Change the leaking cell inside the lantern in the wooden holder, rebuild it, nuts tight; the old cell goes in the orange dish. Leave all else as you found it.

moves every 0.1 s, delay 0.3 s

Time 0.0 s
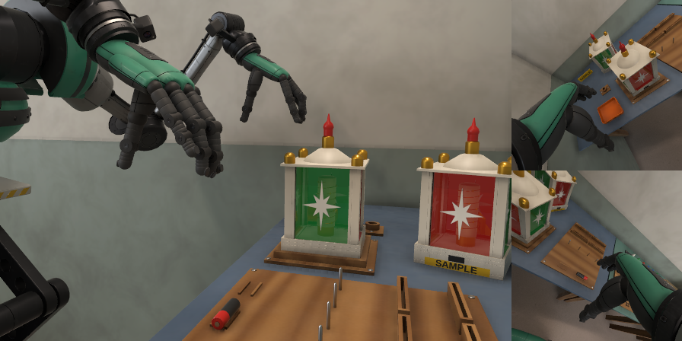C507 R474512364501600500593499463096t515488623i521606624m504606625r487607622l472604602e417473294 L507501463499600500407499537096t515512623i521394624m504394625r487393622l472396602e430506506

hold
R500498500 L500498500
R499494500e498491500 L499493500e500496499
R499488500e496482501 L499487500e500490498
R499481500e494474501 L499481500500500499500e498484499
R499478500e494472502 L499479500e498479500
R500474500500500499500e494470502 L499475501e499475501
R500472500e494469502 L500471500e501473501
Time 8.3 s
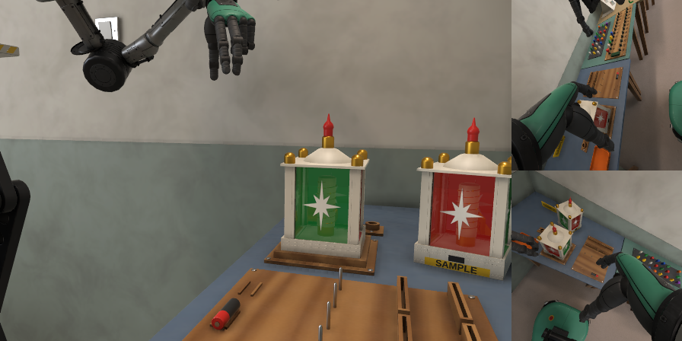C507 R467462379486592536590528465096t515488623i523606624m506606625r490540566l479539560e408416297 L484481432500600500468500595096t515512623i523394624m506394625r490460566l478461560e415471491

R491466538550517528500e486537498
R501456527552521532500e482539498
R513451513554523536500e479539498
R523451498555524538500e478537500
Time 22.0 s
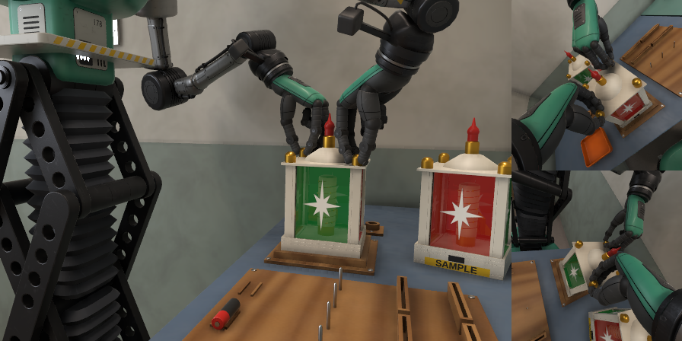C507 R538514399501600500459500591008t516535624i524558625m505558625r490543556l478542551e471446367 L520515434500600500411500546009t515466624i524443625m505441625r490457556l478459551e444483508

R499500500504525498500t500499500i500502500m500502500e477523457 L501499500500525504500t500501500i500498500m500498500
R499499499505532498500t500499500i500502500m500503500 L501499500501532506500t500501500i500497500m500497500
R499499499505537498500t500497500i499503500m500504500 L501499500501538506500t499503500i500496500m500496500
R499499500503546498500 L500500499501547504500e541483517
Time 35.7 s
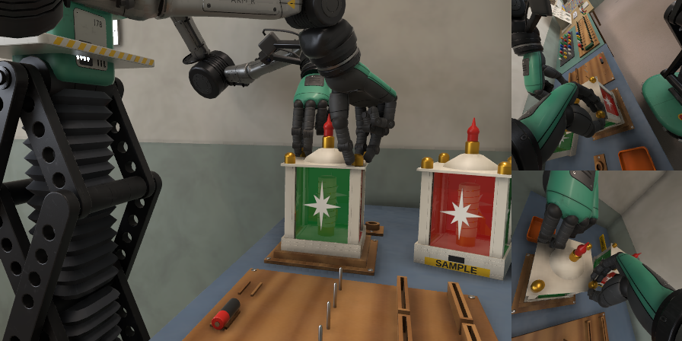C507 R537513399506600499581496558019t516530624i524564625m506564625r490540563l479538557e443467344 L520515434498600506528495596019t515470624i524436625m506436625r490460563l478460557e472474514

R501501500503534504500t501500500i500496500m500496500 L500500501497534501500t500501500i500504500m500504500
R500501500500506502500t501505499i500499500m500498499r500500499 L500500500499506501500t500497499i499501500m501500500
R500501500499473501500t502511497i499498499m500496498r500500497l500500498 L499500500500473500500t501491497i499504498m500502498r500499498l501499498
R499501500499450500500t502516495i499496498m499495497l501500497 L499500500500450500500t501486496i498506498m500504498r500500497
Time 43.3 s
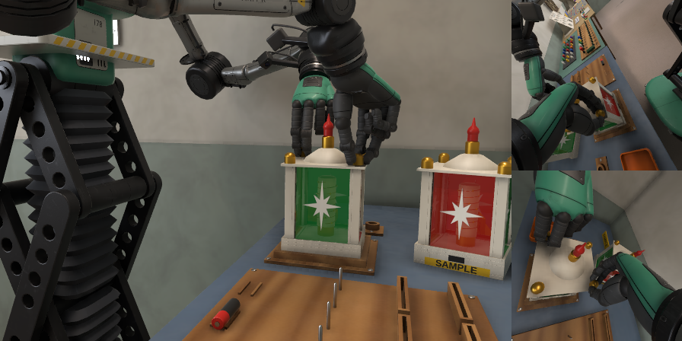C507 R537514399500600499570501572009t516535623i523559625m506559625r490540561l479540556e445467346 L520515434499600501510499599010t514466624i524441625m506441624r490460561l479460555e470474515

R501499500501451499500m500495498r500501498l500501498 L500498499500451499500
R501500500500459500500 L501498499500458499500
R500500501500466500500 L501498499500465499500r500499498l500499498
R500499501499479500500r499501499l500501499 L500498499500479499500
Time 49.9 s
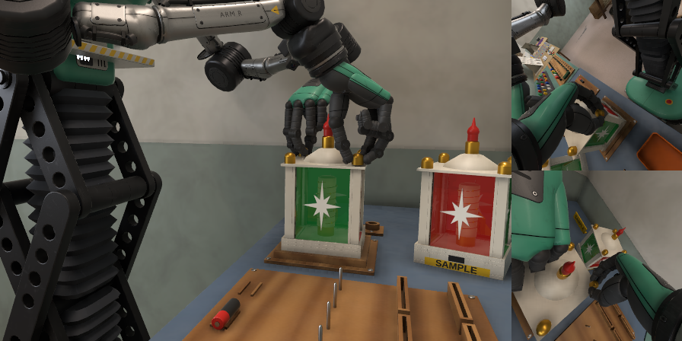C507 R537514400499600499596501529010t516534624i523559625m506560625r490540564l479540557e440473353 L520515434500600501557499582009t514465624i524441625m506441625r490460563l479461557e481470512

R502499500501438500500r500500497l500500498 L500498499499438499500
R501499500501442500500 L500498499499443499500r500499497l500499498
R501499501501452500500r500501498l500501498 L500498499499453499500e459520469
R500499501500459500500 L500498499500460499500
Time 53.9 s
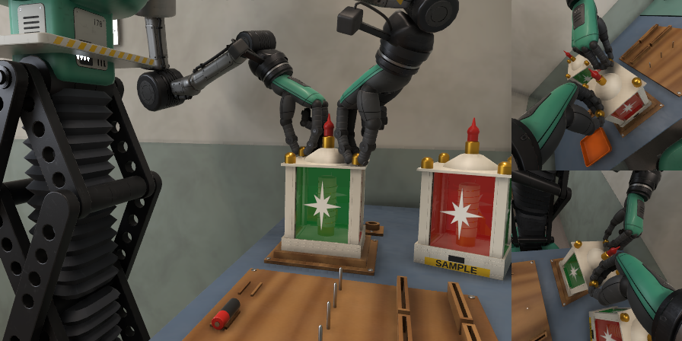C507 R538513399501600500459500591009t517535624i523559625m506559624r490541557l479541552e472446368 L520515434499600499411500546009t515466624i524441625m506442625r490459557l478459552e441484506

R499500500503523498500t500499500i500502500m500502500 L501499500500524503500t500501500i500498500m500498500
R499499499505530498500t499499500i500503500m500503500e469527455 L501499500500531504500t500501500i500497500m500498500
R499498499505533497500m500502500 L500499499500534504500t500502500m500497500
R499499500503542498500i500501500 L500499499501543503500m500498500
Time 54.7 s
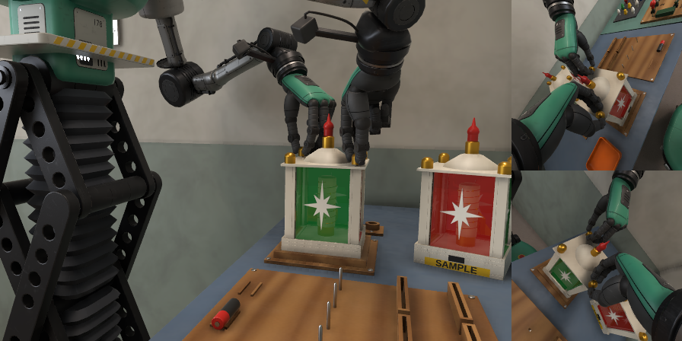C507 R538513399506600503510496599016t516532624i524563625m506562624r491540558l478540552e457458349 L520515433495600502447496584018t515470624i524437625m506437625r490459557l478459551e456479515

R501499501500556499500t499499500m501501500r500500503l500500503e477525519 L500500500500557501500r500501503
R501499501501558501500t499505500i500494500m501495500r500500504l500500503 L500500500499559500500t500495500i500503500m500504500r500501507l501501506e538490471
R502500500503561505500 L500501501496561500500
R502501500503552506500i500494499m500495500 L500501501495551501500t500495500
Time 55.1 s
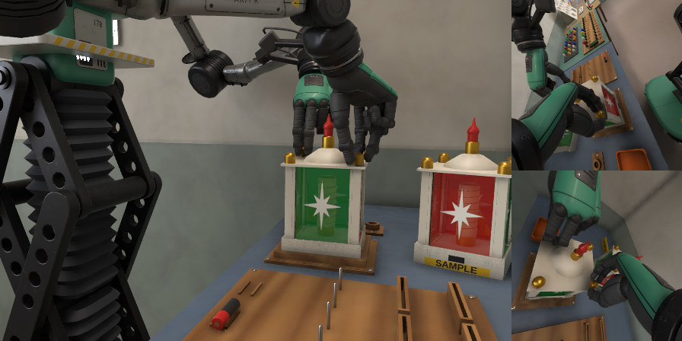C507 R537513399506600499577496563020t516530624i524564626m506564625r490540562l479539556e442468345 L520515434498600505521495598019t515470624i524437625m506436625r490459559l478460553e474472515

R501501500501530504500t501501499i500498499m500499499 L500500501497529501500t500501500i499504500m500504500
R500500500499499501500t502507498i499497499m499497498r500500499l500500499 L499500500499498501500t500496499i499501500m500501500
R499500500499467500500t503513496i499495498m499495497r500500497l500500497 L499500500500467500500t501491497i499504499m500503498r500500498l500500498
R499500500500447500500t502515496i499494498m500494498l501500497 L499500500500447500500t502485495i499505498m499505497r500500497
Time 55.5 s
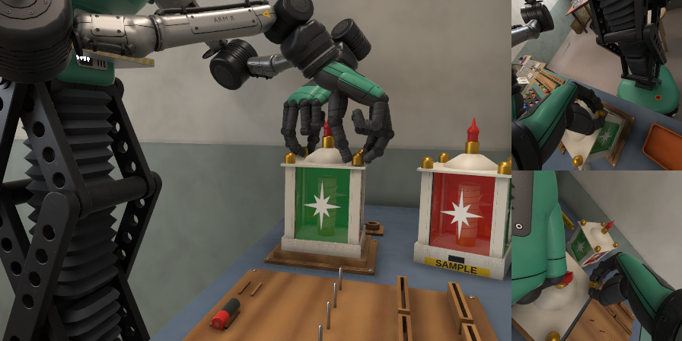C507 R537513400501600500599499490013t514532625i524559626m507561626r490540566l479539559e438477360 L520515434501600501585499553013t515467625i524439625m506440625r490460566l479461559e488468504

R500500500500440500500t501513496m500494498r500500497 L499499500500440500500l501500497
R500500500500439500500i499493498r500500497l501501498 L499499500499439500500i499506498m500505498r500500497e454512529
R501500500500439500500l500500498 L499499500499439500500r500500497l501499498
R501500500501439500500i499494498r500500497l500500498 L498499499499439500500r500500497l500500498
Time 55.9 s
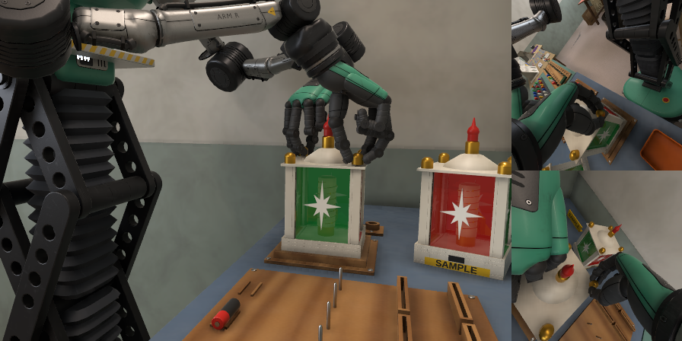C507 R537514399500600499598500521010t516534624i524559625m506560625r490540563l479539557e439475354 L520515434500600500564500577010t514466624i524440625m506441624r490460564l479461558e482470509

R501500500501438500500l500500498 L498499498499438499500r500500497l500500498e448517497
R500500500501440500500t500513496r500501497l500501498 L499498498499440499500
R500499500501449500500 L499498499499448499500r500499497l500499498
R500500501500457501500 L500498499499457499500
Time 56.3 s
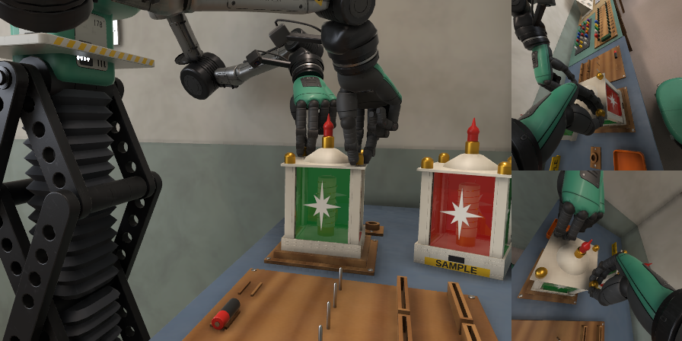C507 R537514399500600499550501587009t516534624i524558625m506559625r490540560l479539555e450464348 L520515434499600501485499599009t514465624i524440625m506442624r491460561l479460555e464475519

R500500501499462501500m500496498r500501498l500501498 L500498498500463500500
R500500501500473501500 L500498498500474500500t504487496r499499499l500499499
hold
Rt499513495r499501499l500501500 L500498499500497499500
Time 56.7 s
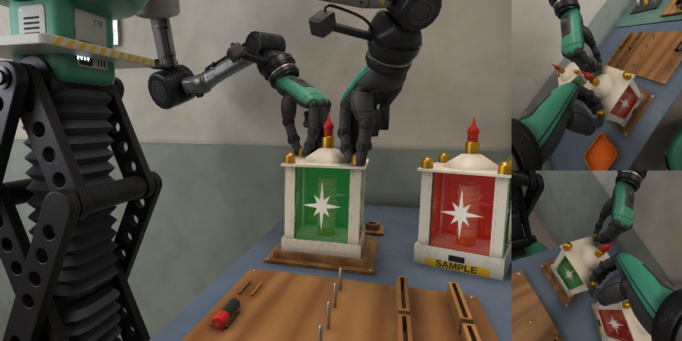C507 R538514399501600500480500598009t516534624i524558625m506559625r490541558l479540553e466453360 L520515434500600500423500564009t513465624i524440625m506442624r491459558l479460552e446482511

R499500500499499500500 Lt505486496r500499499l500499499
hold
hold
R500499501t500511497i499495499m500496499 L500499498t504488496m499503499r500499499
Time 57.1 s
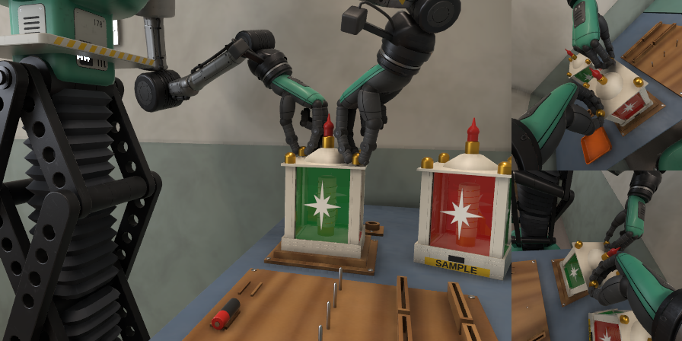C507 R538513399500600500458500591009t516534624i524558625m506559624r490542556l478541551e472445370 L520515434500600500411500545009t514465624i524440625m507442624r490459557l478459552e441484504

Rt500505499i499498500m500498500 Lt501495499i499502500m500501500r500499500
Rt500499500i500501500m500501500e501496498 Lt500501500i500499500m500499500r500501500
R500500500500502500500 L500498498500502500500t500501500i500499500r500501501
R501500500500514500500t500499500i500502500m500502500 L500499498500514500500t500501500i500498500m500498500
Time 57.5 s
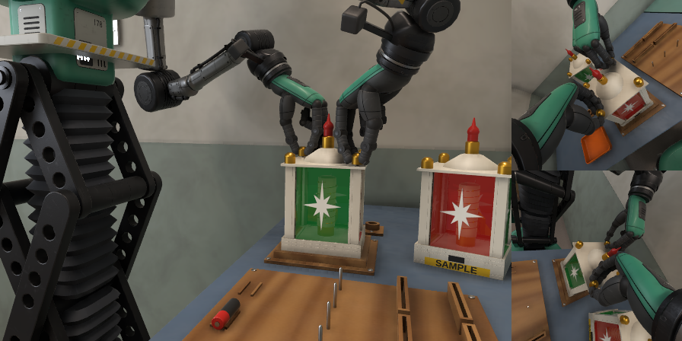C507 R538513399500600499457500590009t515534624i524558625m506559624r490542556l478542551e472445370 L520515434500600500411500545009t514465624i524440625m506442624r490458556l478458551e440484504

R500500500501528500500t500498500i500502500m500502500 L500499498500528500500t501501500i500498500m500497500
R499500499501536500500i500503500m500502500 L500500499500536500500t501502500i500497500m500497500e528488530
R499500500500543500500 L500500500500543500500i500499500
R499500500500553500500i500503500m500501500r500499501l500499501 L500500500500553501500t500501499e547479528
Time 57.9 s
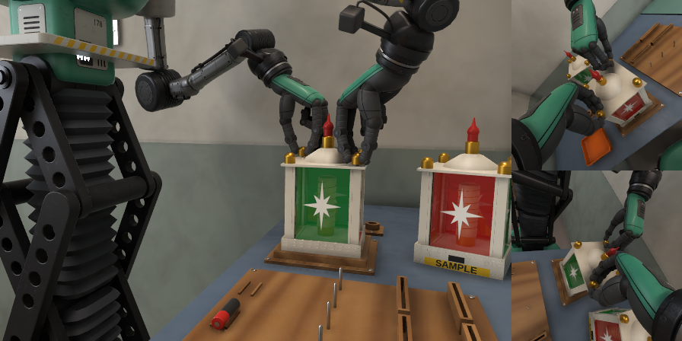C507 R538513400500600499464501593013t515532624i524560625m506561625r490542556l478542551e471447366 L520515433500600500414500551014t513468624i524439625m506440625r490458557l478458551e442484506

R499499501501559500500t500499500m500502500r501497503l500500503e456529470 L501500501500559501500
R499499501501559499500r500498506l500499504e457532488 L502499501500559501500t500501500i500499500m500499500r500500503l501502502e550482502
R500499501500557499500l501498506 L502499501500558500500
R500499500500557500500m500501501r500500503 L501499500500558501500r500500503l500502503
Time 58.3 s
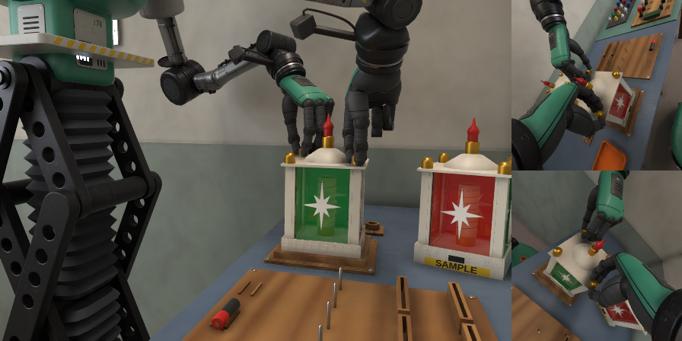C507 R538514399500600498523502597017t515530624i524563625m506563625r490542556l478542551e457458349 L519515433500600501458499591018t514470624i524437625m506438625r490458557l478458551e457477518

R500499500500558500500t500503501i499496500m500497501r500500505l501498504e481524522 L500500500500558501500t501497500i500504500m500503501r500501507l500502507
R501500501500560500500t500504500i499495500m500496500 L500500500500560501500t501495500i500505500
R501500500499555500500t500505500i500495500m500495500 L501500501500555501500i500505500m500504500
R500499500499534499500t500502499i500499499m500499499 L501499500500534501500t500496500i500504500m500504500
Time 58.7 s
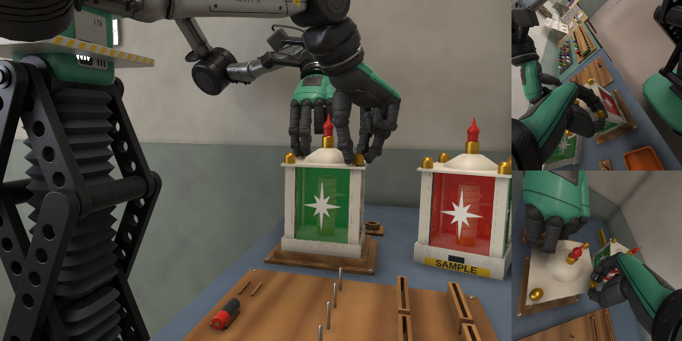C507 R537514399499600500586501551020t515530624i524564625m506565625r490540562l478540557e443469347 L520515434501600501537499593020t514471624i524436625m506437625r490459560l479460553e476471515

R500499500499506500500t501507498i500497499m500497499r500501499l500501499 L500499500501506500500t500499499i499502499m500501499
R500500500499473500500t502512496i499495498m500495497r500500497l501500497 L499500500501473500500t500494498i499504498m500503498r500500499l500499499
R500500500499450500500t502514496i499493498m500494498l501500497 L499500500500450500500t501489496i498506497m500505497r500500497l501500497
R500500500499441500500i499495498r500500497l501500497 L499499500499440500500t502487496i499507498m500505498l501499497e458514535
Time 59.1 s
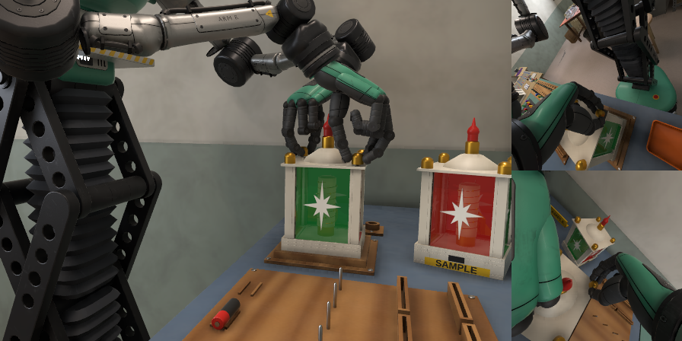C507 R537513399500600501599500483013t515532625i524560625m506561625r490540566l479539559e439476360 L520515434500600499588500547012t515467624i524439626m506440626r490460566l479461559e489466503

R500499500500440500500t500512496i499494498r500500497l501500497 L499499500499439500500r500500497
R501499500501441500500r500500497 L499498499499441500500r500500497l501499498
R501500500501441500500t499512496r500500497l500500498 L499498499499442499500i499505498l500500498e455510515
R501500500501440500500 L499499499499441499500r500500497l500500498
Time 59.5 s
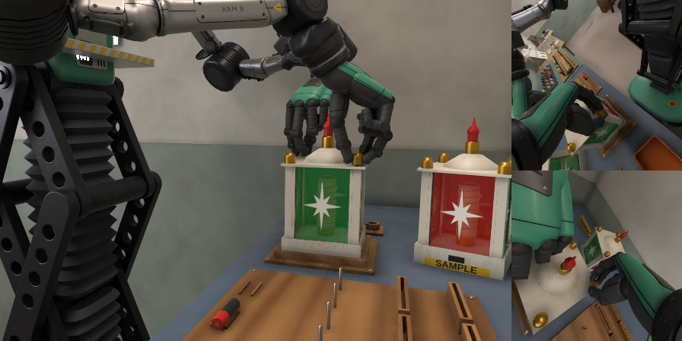C507 R537514399500600499593501537009t516535624i524559625m506559624r490540563l479539556e441471350 L520515434500600501550499587009t514466624i524441625m506442624r490460563l479461557e479470513

R501499501501439500500r500501497l500501498 L499498499499440499500e449521486
R501499501501446500500 L500498499500447499500r500499497l500499498
R500499501501455500500 L500499499500455500500
R500500501500460500500r500501499l500501499 L500500499500461500500
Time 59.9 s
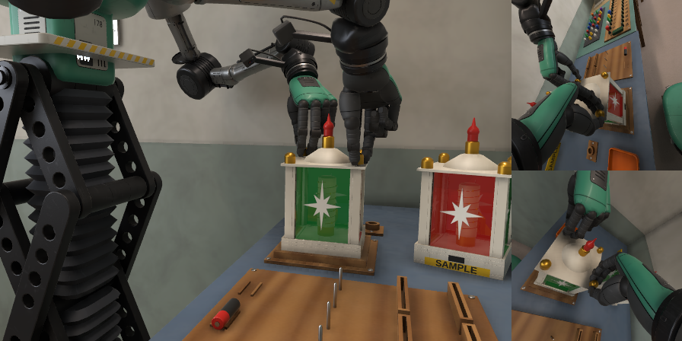C507 R537514399500600499536501593009t517535624i524558625m506559624r490540559l479539554e453461348 L520515434499600500470499595009t514466624i524441625m506442624r491460560l479460554e461475520

R500500501500469501500 L499500499500470499500r499499498l500499498
R500499501499483501500 L499500499501485499500
Rt498512496r499501499l500501499 L500500499501496500500
R499500501500499500500 L500500499t502490497i499505499m499503499r500499499
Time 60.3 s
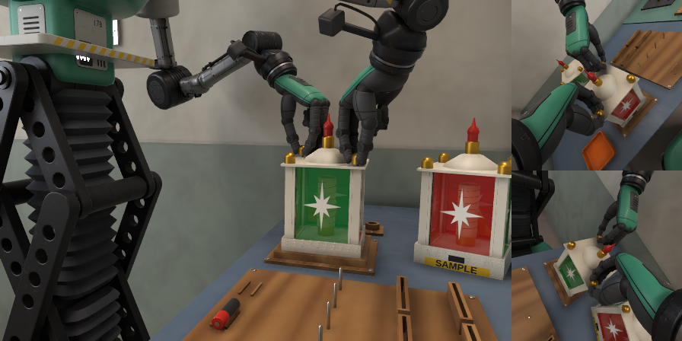C507 R538514399501600500471500596009t517535624i524559625m506559624r490541557l479540552e469450363 L520515434499600499417500556009t515466624i524441625m506442624r491459558l479459552e445482510

Rt498511497i498496499r500501499 Lt502493498i499504499
Rt498512496i498495498r500501499 Lt502492498
R500499501 Lm500502499
Rt498511496m500497498 Lt502492498
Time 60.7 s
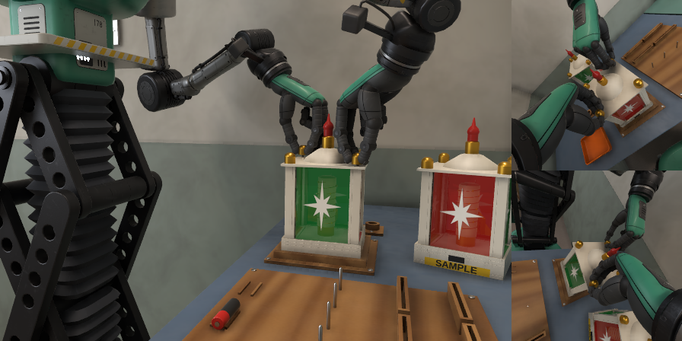C507 R538513399500600500457500590009t516535624i524558625m506559625r490542556l478542551e473445370 L520515434500600500411500545009t515465624i524441625m506442624r490458556l478458551e442484506

Rt499513496m500496498
hold
L500499499
R500498501t498512496e501497496 L500498499
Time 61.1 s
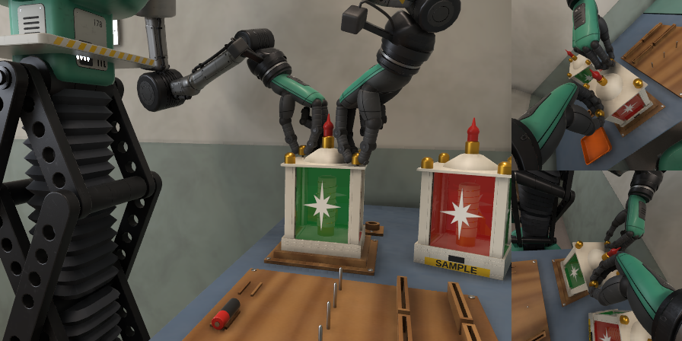C507 R538513399500600500457500590009t516534624i523559625m506559624r490543556l478542551e472445370 L520515433500600500411500545009t515466624i524441625m506442624r490457556l478458551e442484506

R500497501e501496495 Lt502491497i499505498m500503499
L500497500t502489497
R500496501 Lt502488496i499506498m500504499
R500496501 L500497500
